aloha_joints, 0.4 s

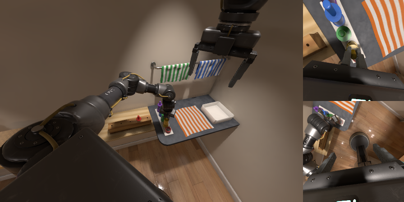R joints 144 -14 -110 66 -85 60 164, 454 56 618, 0 0 -100, 0 -100 0, 110. L joints 78 26 -101 82 -66 -21 154, 600 226 128, 23 5 -97, 18 -98 0, 15. Torso joints 880. Base. Head 35 44. Camera 118 47 780, 60 41 -69, 57 -82 0
[1.353, 0.456, -1.768, 1.423, -1.149, -0.370, 2.691, 0.13, 2.506, -0.251, -1.918, 1.159, -1.479, 1.056, 2.859, 1.00, 0.880, 0.000, 0.000, 0.000, 0.603, 0.761]

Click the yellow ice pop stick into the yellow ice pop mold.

[1.343, 0.453, -1.770, 1.409, -1.136, -0.374, 2.679, 0.00, 2.506, -0.251, -1.918, 1.159, -1.479, 1.056, 2.859, 1.00, 0.880, 0.000, 0.000, 0.000, 0.603, 0.761]
